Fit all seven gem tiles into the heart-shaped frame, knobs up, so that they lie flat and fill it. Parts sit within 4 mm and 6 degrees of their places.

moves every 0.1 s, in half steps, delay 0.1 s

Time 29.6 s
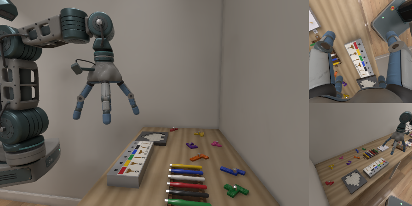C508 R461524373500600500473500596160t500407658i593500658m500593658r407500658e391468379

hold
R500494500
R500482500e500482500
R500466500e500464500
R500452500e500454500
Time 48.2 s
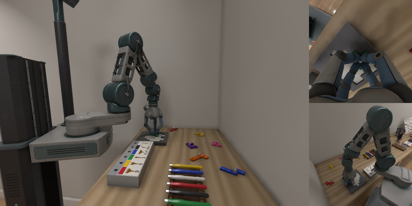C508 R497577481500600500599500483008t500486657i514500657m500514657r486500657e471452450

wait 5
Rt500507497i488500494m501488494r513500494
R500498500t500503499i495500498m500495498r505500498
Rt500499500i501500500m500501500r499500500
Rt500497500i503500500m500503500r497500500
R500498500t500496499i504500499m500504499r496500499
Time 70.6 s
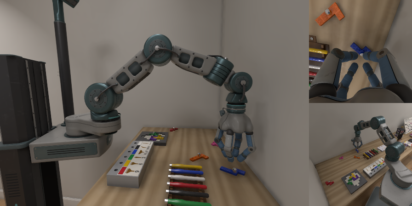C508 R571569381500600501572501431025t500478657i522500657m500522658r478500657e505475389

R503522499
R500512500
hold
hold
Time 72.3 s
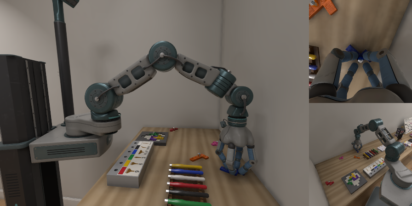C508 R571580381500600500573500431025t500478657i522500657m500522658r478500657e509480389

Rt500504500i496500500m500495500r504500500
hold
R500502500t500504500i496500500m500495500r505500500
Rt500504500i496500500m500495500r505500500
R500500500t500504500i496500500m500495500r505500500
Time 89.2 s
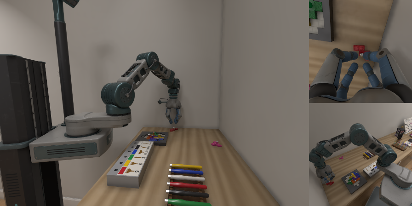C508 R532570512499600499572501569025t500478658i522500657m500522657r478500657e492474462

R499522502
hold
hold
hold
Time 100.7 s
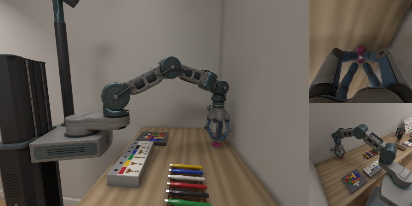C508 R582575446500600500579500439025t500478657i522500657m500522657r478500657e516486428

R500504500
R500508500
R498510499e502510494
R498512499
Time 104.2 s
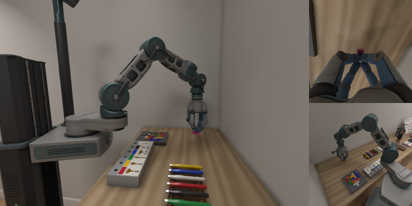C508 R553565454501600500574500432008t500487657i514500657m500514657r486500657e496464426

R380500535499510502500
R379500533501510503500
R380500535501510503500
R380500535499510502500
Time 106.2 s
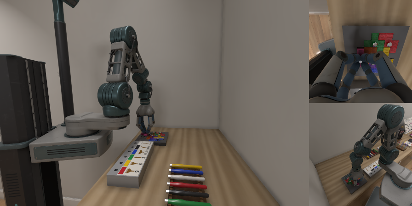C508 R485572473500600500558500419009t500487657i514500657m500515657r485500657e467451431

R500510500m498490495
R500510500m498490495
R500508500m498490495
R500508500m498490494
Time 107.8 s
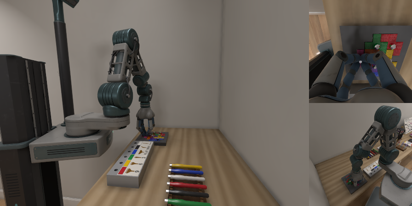C508 R485577473500600500557500418009t500487657i514500658m500515657r485500657e468452435

Rt500495500i505500500m500505500r495500500
R500500500t500485500i516500500m500515500r485500500
R500496500t500483500i518500500m500521500r484500500
R500482500i513500500m500516500
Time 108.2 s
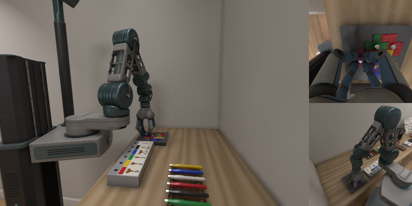C508 R485576473500600500557500418029t500476657i524500658m500524657r476500657e468452435

R501466498m500506500r494500500
R504446495m500499500
R509430493
R519420486
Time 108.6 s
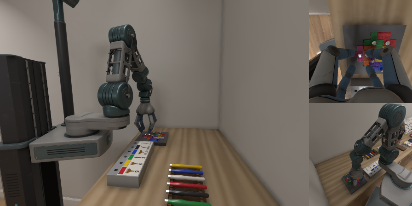C508 R486568472501600500558500418048t500467657i533500658m500534657r467500657e466450429

R528418480
R533422475
R533430475499500502500
R523450482
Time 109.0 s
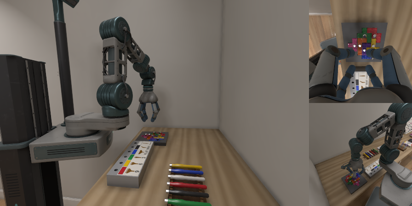C508 R492551468500600501558500418047t500467657i533500658m500533657r467500657e461448416

R514470488
R506486496
hold
hold
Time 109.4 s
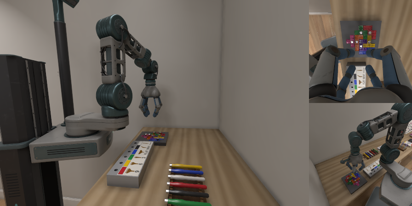C508 R494545466500600500558500418047t500467657i533500658m500533657r467500657e459448411

hold
hold
hold
hold
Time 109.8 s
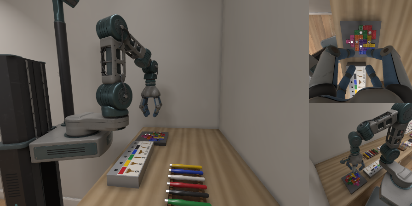C508 R494545466500600500558500418047t500467657i533500658m500533657r467500657e459448412

hold
hold
hold
hold
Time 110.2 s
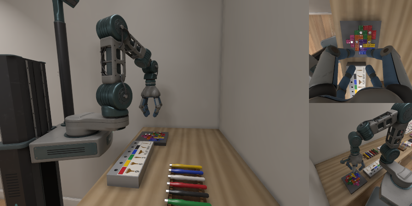C508 R494545466500600500558500418047t500467657i533500658m500533657r467500657e459448412

done
